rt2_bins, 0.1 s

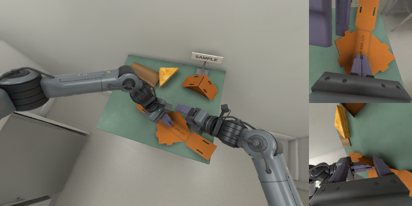R 451 -154 77, 29 76 -58, -20 -54 -82, 72. L 410 -97 19, -21 -54 -82, -93 36 0, 5. Base. Camera 265 -169 670, 31 23 -92, 30 -94 -14

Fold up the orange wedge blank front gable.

0 123 130 129 128 128 128 60 128 128 128 128 128 128 234 128 128 128
